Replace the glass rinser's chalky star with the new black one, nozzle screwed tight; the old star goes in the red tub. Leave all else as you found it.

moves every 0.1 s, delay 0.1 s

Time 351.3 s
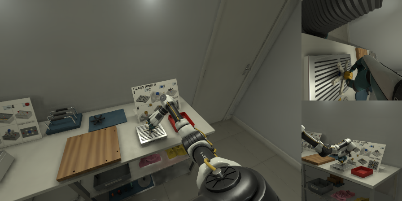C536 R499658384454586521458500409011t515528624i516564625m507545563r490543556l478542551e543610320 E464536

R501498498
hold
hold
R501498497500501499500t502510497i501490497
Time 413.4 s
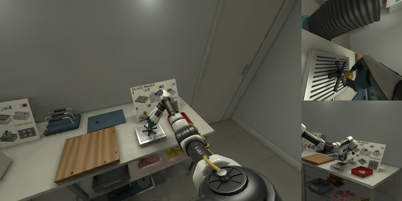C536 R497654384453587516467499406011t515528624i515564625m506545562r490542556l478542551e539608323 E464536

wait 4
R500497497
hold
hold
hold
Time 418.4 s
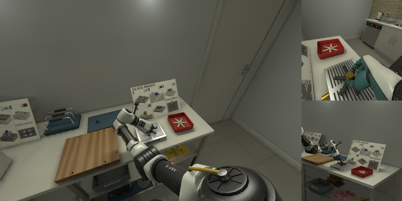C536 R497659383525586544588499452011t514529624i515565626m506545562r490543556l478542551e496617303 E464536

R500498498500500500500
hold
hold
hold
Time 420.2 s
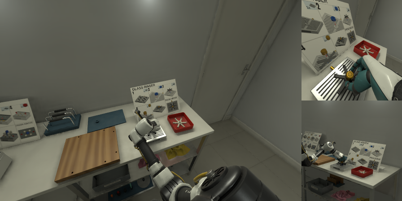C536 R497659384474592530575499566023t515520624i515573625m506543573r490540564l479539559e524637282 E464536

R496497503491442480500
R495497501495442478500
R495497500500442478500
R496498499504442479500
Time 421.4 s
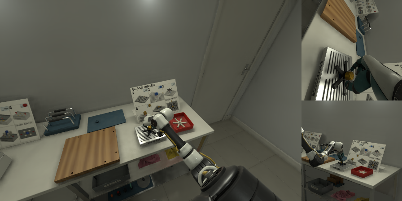C536 R497659383504592539400500510023t515520624i515573625m506543574r490540566l479539559e556627296 E464536

R505499500506448502500
R505500502504447503500
R503499502502449503500
R502498503501454502500
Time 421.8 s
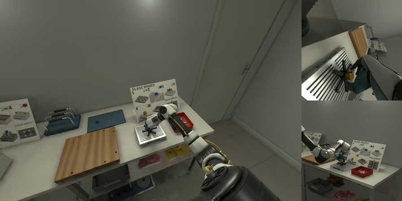C536 R497659383471587539422501438023t515520624i515573625m506543574r490540566l479539559e555617311 E464536

R501498502500459501500
R501498501499465500500
R500497498498477499500
R500497497499489499500
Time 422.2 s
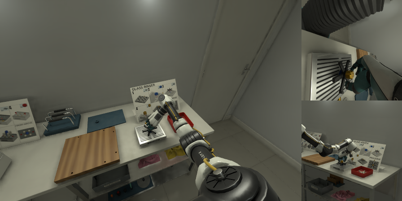C536 R497659384453586519463501407023t515520624i515573625m506543574r490540566l479539559e539609322 E464536

hold
R501498498500500499500
Rt500501500i500499500
Rt500505500i500495500
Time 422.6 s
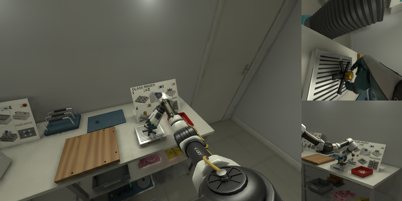C536 R498659383453586516468500405023t515520624i515573625m506543574r490540566l479539559e538609322 E464536

hold
Rt500505500i500495500
Rt500505500i500495500
Rt500504500i500495500
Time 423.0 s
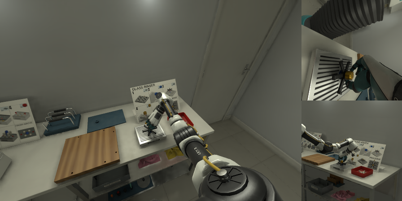C536 R497659383453587516468500405016t515525624i515569625m507543574r490540566l479539559e538609322 E464536

Rt500504500i500499500
Rt501504499i501495499
Rt502511497i502487497m500500498r500501498l500501498
Rt502518494i503480493m500500497r500500497l501500497
Rt502519494i503479493m500500497
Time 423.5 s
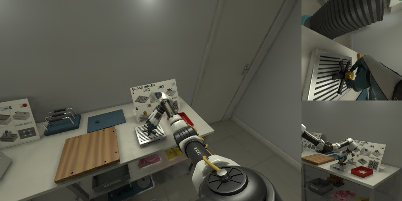C536 R497659383453587516468500405012t515528624i515567626m507543574r490540565l479539559e537609322 E464536

R500499498500509500500t502520494i503479493m500500497r500500497l501500497
R500499497500523500500m500500497r500500497
R500498496501534500500m500500497l500500498
R498498495500540499500m500500497r500500497l500500498
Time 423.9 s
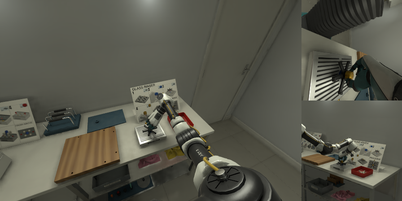C536 R498659383457587525451500413010t515530624i516566626m507543569r490540561l479539555e548614316 E464536

R497498495498545499500
R496498496497550498500t502519494m500500497r500501497l500501498
R495498496496552498500
R495498498494552499500m500500497l500501498
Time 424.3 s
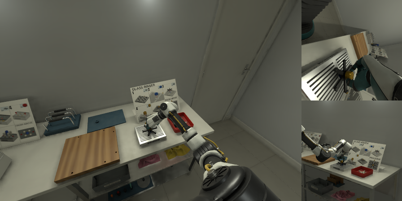C536 R497659383481589542410501456010t515530624i516566626m507543566r490540558l479540553e561621303 E464536

R495498499492552500500
R495497500489554501500t503519494m500501498r500501499l500501499
R496497501487556503500
R497497503485558507500
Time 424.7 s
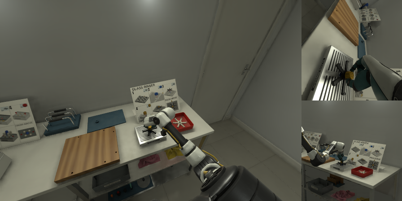C536 R497659383508594533403500524010t514529624i516566626m507544563r490541557l478541551e551630295 E464536

R499497503484560511500m500501499r499502499l500501500
R500497503486560515500
R502498502488561518500
R503498500492560520500
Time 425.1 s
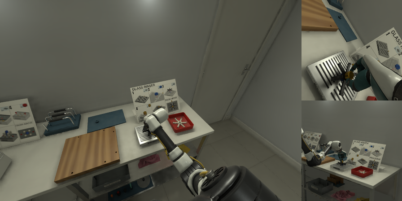C536 R497659384508600505448499586011t515529624i516565625m507545562r490543556l478542551e540633292 E464536

R503498499496561521500
R503499497501560521500
R502499496505559521500
R502499495510559520500
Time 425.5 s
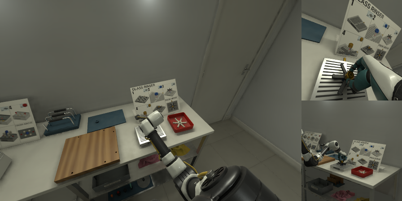C536 R497659383481598505525500597011t515529624i516565625m507545562r490543556l478542551e533636286 E464536

R500500494513560518500
R498500494514560513500
R496500495513560508500
R495499496509561504500
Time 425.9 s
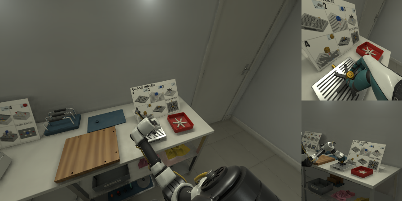C536 R497659383478589539587500550011t515529624i516565625m507545562r490543556l478542551e517636282 E464536

R494499498504559501500
R495498499501553500500
R495498500500546500500
R496498500500538500500
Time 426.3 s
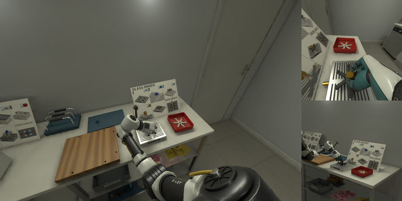C536 R497659383508587549599500485011t515529624i516565625m507545562r490543556l478542551e503628293 E464536

R498498500500523500500
hold
hold
Rt504520493
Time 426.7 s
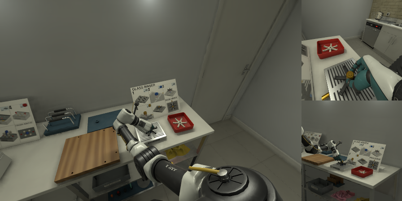C536 R497659383525586544588499452011t514529624i516565625m507545562r490543556l478542551e496617303 E464536

hold
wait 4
Rt502513496i501487496
R500498499500498500500t500503499i500497499
R501498499500495500500t500499500i500502500
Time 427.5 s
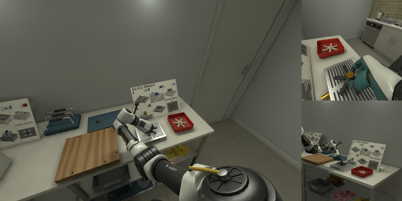C536 R497659383524587544588500452011t515529624i515566625m507545562r490543556l478542551e496617303 E464536

R501498498500489500500t500497500i501503500
R502499498500477500500t501493500i501506500m500500501r500500501l500500501
R503499497500464500500t501492500i500507500m500499505r500498504l501498503
R504499497500455500500t500495500i499504500m500498507r500499503l501497504
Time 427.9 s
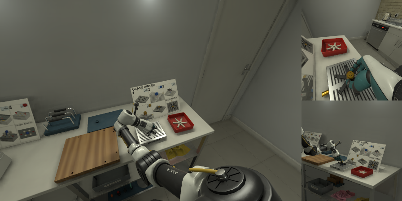C536 R497659383517587547594500466016t515526624i516569625m507545562r490543556l478542551e499622298 E464536

R505498498500447500500t500498500m500499508r500498506l500499504
R506497500497442499500m500500506r500500504l500500502
R505496502492439495500m500500505r500500504l500500502
R502496504488440491500r500500502
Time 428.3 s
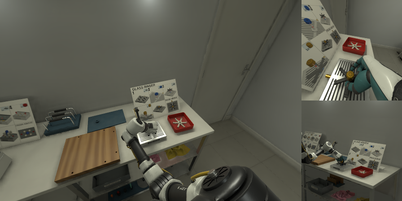C536 R498659383485588545595500532023t515520624i515573625m507544571r490541562l478540556e515635283 E464536

R499497505487441486500r500500502l500500502
R497497504488442482500r500500502
R496497503491443479500r500500502l501500502
R496497502495442478500
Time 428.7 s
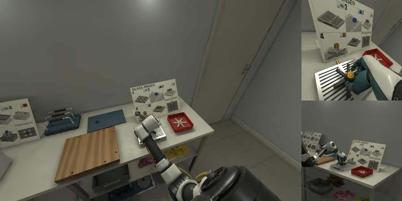C536 R497659384477596512544499590023t515520624i515573625m507543574r490541565l478540558e531636285 E464536

R496497500500442479500r500499501
R496498499504441480500
R497499497507442480500
R497499496511442482500
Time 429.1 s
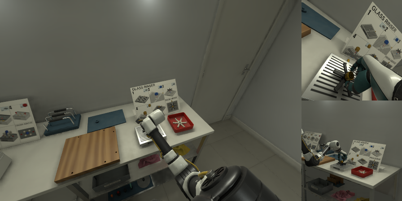C536 R497659384504600503459499591023t515520624i515573625m507543574r490540566l479540559e540633293 E464536

R499499495514441485500
R500500494516442489500
R502500495516443493500
R503501496514445496500
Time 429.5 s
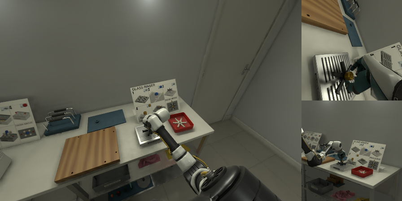C536 R497659383513596526411500545023t515520624i515573625m507543574r490540566l479540559e549631294 E464536

R505500498511447499500
R505500499508449501500
R505499500506448502500
R504500501504447503500
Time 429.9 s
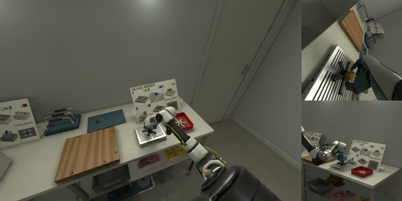C536 R497659383490590543403501476023t515520624i515573625m507543574r490540566l479540559e560623301 E464536

R504499502503449503500
R503498502501454502500
R502498502499459501500
R501498501498464500500
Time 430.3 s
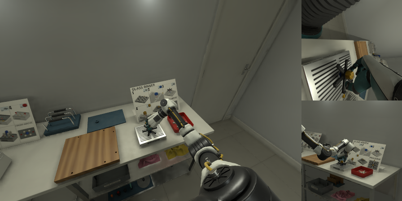C536 R497659384461586532438501421023t515520624i515573625m507543574r490540566l479540559e551615314 E464536

R499498499498477499500
R499498497499490499500
hold
hold
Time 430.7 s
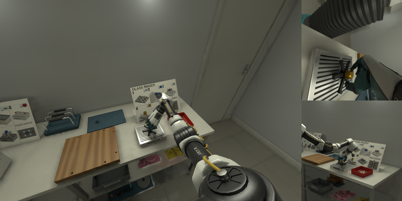C536 R497659383452586516468500405023t515520624i515573625m507543574r490540566l479540559e538609322 E464536

hold
hold
hold
R499498498
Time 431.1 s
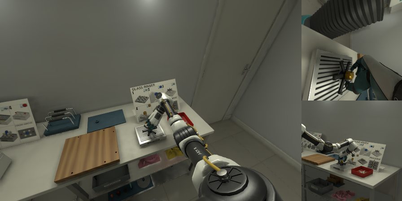C536 R497659384453587516468500405023t515520624i515573625m507543574r490540566l479540559e537608323 E464536

hold
hold
hold
Rt500504500i500495500
hold
